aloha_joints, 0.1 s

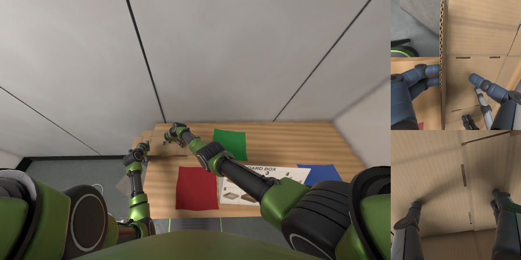R joints -33 42 26 42 -49 106, 574 168 16, 0 0 -100, -10 -100 0, 126, tips 0 -76 145, 12 75 146, -12 74 146. L joints 21 -11 101 27 -40 146, 491 331 46, 26 0 -97, 97 0 26, 45, tips 0 31 129, 12 -31 131, -12 -31 131. Torso joints 693. Base. Camera 100 0 907, 56 0 -83, -1 -100 0
[0.367, -0.195, 1.770, 0.470, -0.707, 2.550, 0.36, 0.000, 0.031, 0.129, 0.012, -0.031, 0.131, -0.012, -0.031, 0.131, -0.579, 0.735, 0.451, 0.725, -0.850, 1.848, 1.00, 0.000, -0.076, 0.145, 0.012, 0.075, 0.146, -0.012, 0.074, 0.146, 0.693, 0.000, 0.000, 0.000]

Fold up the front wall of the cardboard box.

[0.354, -0.162, 1.756, 0.426, -0.740, 2.597, 0.34, 0.000, 0.031, 0.129, 0.012, -0.029, 0.130, -0.012, -0.029, 0.130, -0.580, 0.759, 0.377, 0.747, -0.818, 1.811, 0.94, 0.000, -0.069, 0.148, 0.012, 0.064, 0.150, -0.012, 0.068, 0.149, 0.692, 0.000, 0.000, 0.000]
